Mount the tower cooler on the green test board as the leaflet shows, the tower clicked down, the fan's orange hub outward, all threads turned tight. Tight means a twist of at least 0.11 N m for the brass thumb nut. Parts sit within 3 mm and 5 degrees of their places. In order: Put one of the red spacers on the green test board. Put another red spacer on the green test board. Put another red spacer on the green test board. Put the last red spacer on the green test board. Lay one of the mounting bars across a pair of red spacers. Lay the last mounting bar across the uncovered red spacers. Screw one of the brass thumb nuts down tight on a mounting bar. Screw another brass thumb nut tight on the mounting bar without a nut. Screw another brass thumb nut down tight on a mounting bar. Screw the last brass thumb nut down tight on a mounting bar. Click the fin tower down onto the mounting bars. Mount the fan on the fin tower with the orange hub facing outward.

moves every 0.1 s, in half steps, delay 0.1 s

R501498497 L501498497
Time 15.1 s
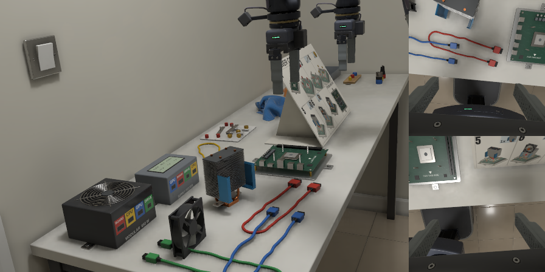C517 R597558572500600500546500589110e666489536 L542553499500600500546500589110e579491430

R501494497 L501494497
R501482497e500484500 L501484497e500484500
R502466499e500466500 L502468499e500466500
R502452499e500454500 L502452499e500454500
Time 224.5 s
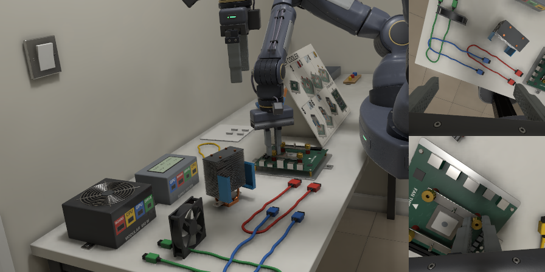C517 R539611551500600500400500496014e565501603 L515539473500600500520500598110e591464458

R500498500500624500500e505478472
R500498500500626500500
R500498500500624500500
R501498502500624500500
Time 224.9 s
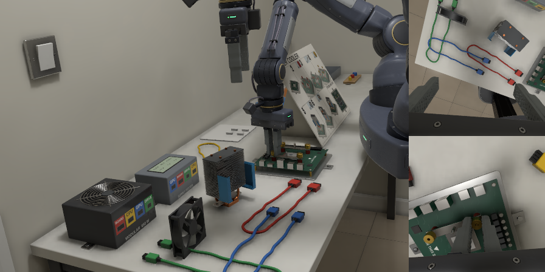C517 R539611551500600500434500575014e567495596 L515539473500600500520500598110e591464458

R501498502501626502500
R501498502501626502500e510480460
R501498502500626500500
R501498502500626500500
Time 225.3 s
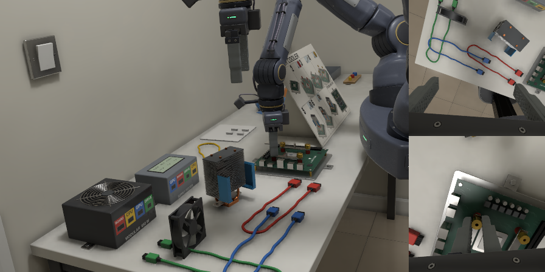C517 R539611550500600500517500599014e569490588 L515539473500600500520500598110e591464458

R501498502502626499500
R501498502502624499500
R501498502501622502500
R501498502501624502500e512488453
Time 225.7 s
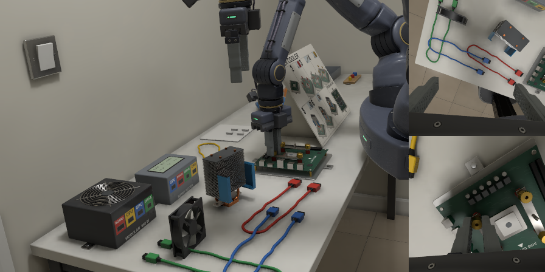C517 R539611550501600500588500548014e571487578 L515539473500600500520500598110e591464458

R501498504502626499500
R501498504502624499500
R501498504502626499500
R501498504501616502510
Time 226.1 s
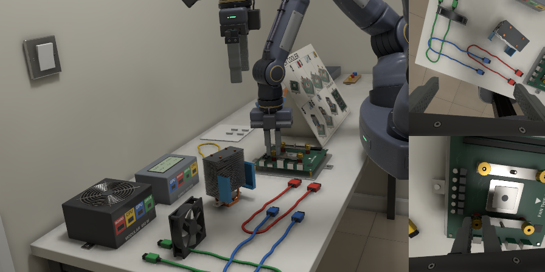C517 R539611550501600500592499461014e573485568 L515539473500600500520500598110e591464458

R501498504501574502509
R501498504502530499500
R503498503502504499500
R504498501500492500500
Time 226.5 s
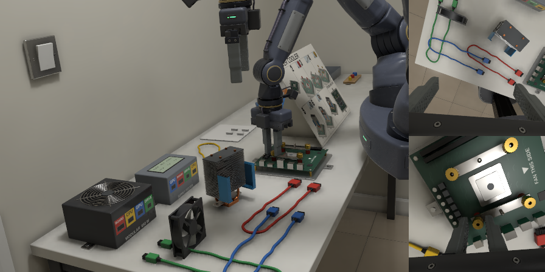C517 R539611551500600500566500425024e575484562 L515539473500600500520500598110e591464458

R504498499500452500500
R502500501500408500500
R502500501500382500500
R502500501500378500500
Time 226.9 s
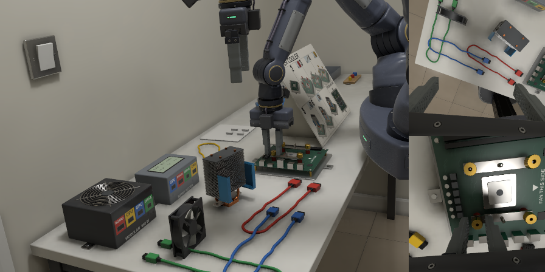C517 R539611551500600500591500460023e575484565 L515539473500600500520500598110e591464458

R502498499500378500500
R502498501500380500500e485512554
R502498501500380500500
R502500501500380500500
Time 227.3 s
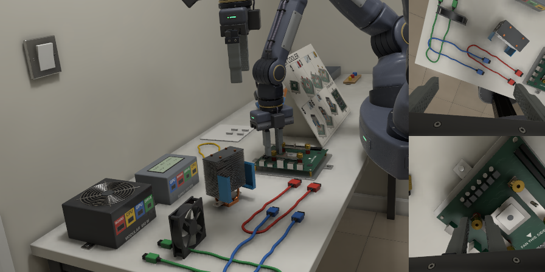C517 R539611551500600501590500544023e572485574 L515539473500600500520500598110e591464458

R502500501500378500500
R502500501500378500500
R502498501499382498500
R502498499499382498500e486524549
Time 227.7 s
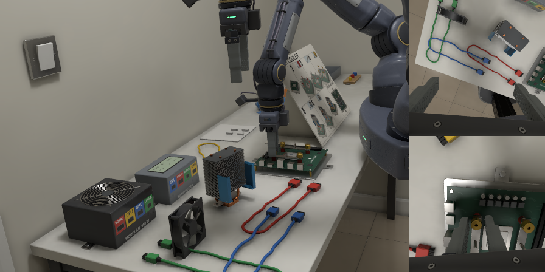C517 R539611551500600500523500597023e570488584 L515539473500600500520500598110e591464458

R500500500500380500500
R502500501500382500500
R502498501500382500500
R502498501500380500500
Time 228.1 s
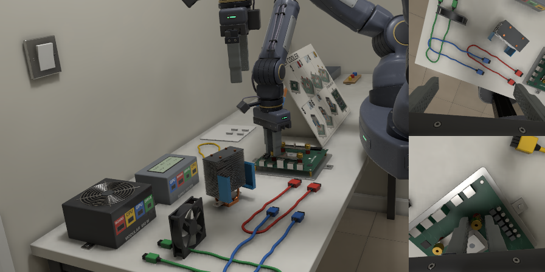C517 R539611551500600500442500581023e567493593 L515539473500600500520500598110e591464458

R502500501500380500500e492530539
R502500501500386500486
R502500499500426500500
R502498499
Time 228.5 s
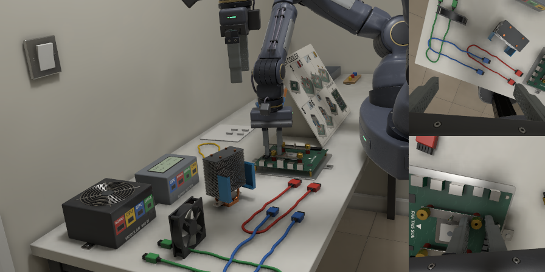C517 R539611551500600500401500514023e566498600 L515539473500600500520500598110e591464458

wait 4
R500498500500500500490
hold
hold
hold
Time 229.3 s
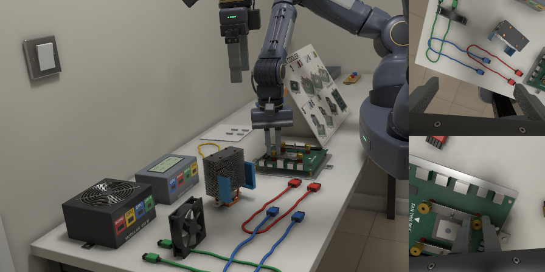C517 R539611551500600501400500508013e566499601 L515539473500600500520500598110e591464458

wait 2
R501498502498546501500
R501498502498592501500
R500498500500614500500
R500498500500616500500e506478467
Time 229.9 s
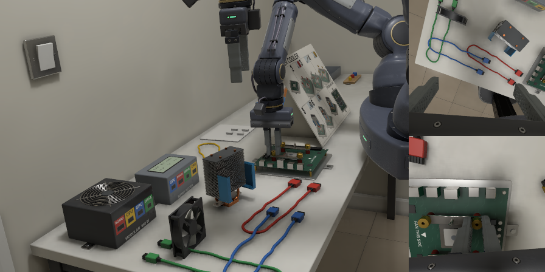C517 R539611551500600500412500547013e566497599 L515539473500600500520500598110e591464458

R500498500500614500500
R501498502501616502500
R501498502501618502500
R501498502500616500500e507482465
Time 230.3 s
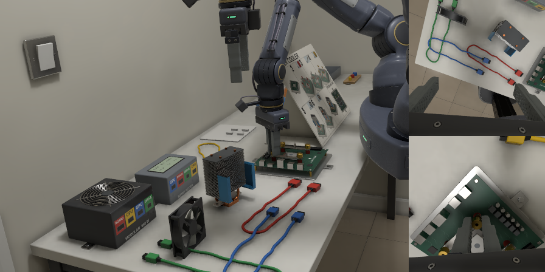C517 R539611550500600500475500597013e568492591 L515539473500600500520500598110e591464458

R501498502500614500500
R501498502500612500500
R501498502500616500500
R501498502502618499500
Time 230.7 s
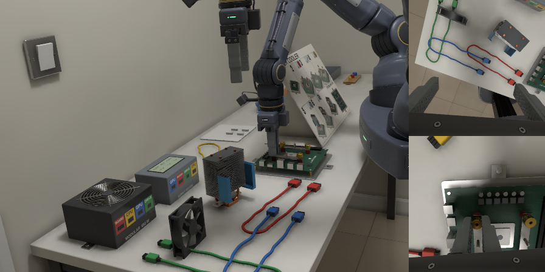C517 R539611550500600499553500585013e570488584 L515539473500600500520500598110e591464458

R501498502502616499500e509488458
R501498502502608501500
R501498502501586502500
R501498504500558500500
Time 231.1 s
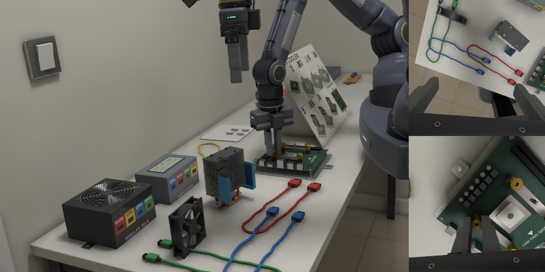C517 R539611550500600500597500522013e572486575 L515539473500600500520500598110e591464458

R502498501500484500500
hold
hold
hold
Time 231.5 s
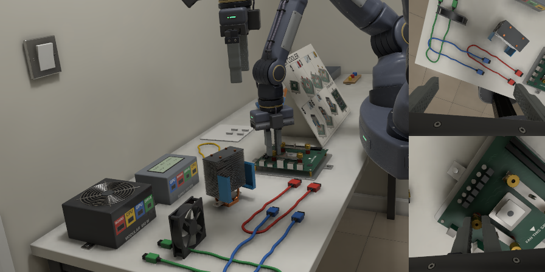C517 R539611550500600500597500523013e572485573 L515539473500600500520500598110e591464458

hold
R502498501500516500500
R502498501500530500500
R502498501500524500500
hold
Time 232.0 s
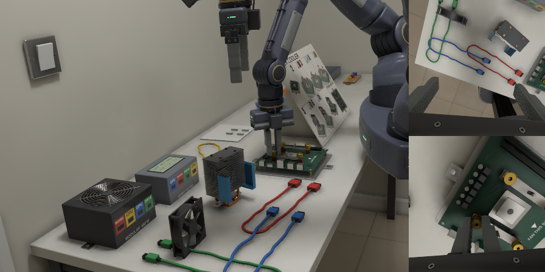C517 R539611550500600500599500514013e572485572 L515539473500600500520500598110e591464458

hold
hold
hold
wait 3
R504498501500518500500
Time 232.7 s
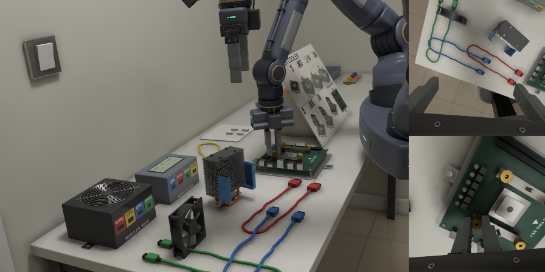C517 R539611550500600500600500509013e573485572 L515539473500600500520500598110e591464458

R504498501500532500500
R504498501500526500500
hold
hold
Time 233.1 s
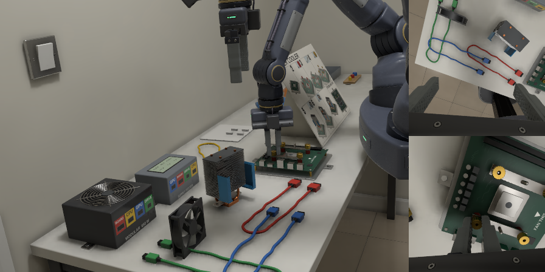C517 R539611550500600500600500495013e573485570 L515539473500600500520500598110e591464458

R504498501500502500510
hold
hold
R502498501
hold
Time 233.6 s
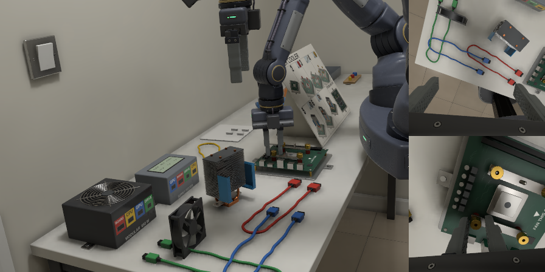C517 R539611550500600500600500494023e573484570 L515539473500600500520500598110e591464458

hold
hold
R502482501 L500510508500492500460
R501466504 L495526520500482500500
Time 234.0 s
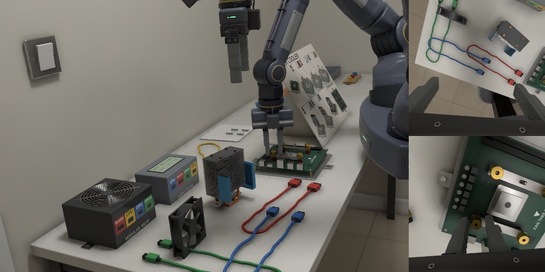C517 R539611550500600500600500494023e573485570 L515539473500600500520500598110e591464458

R498450515 L487552537500468500500
R496442532 L483572550500454500500
R492432556e537466560 L479584560500444500500
R489424575 L478590564501440502500
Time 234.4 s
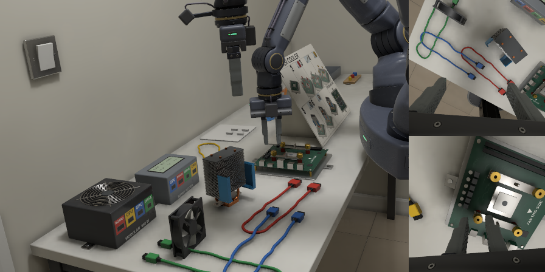C517 R539602553500600500600500494023e578479574 L512549479500600500498500600081e584465462

R486418587 L476594566501438502500
R484416587 L476592564500440500500
R485414589 L477590560500442500500
R486416587 L478580556501446502500
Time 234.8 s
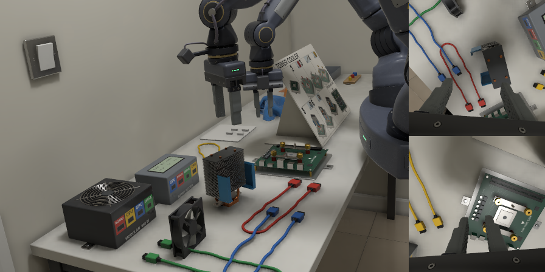C517 R535586570500600499600500494023e589472589 L507569492501600500456500590070e571470473

R486418585 L484560542501458502500
R487424576 L490536525501474502500
R491442558 L497516511501488502500
R494462539
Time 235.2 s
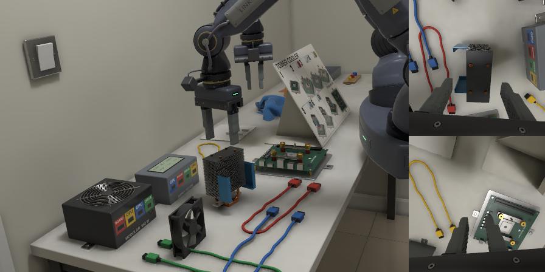C517 R532569587500600499600500494023e598468597 L503582501500600500431500573070e563476482

R498482517
hold
hold
hold
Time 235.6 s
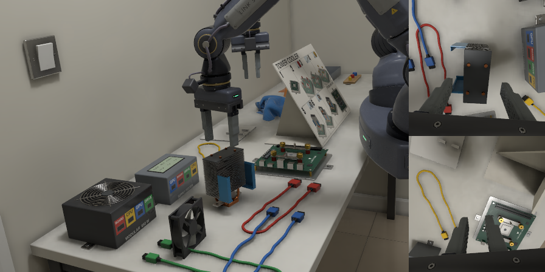C517 R531564593500600500600500494023e600468599 L503583502500600500430500571070e562476483

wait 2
R501500496
hold
R501500498
hold
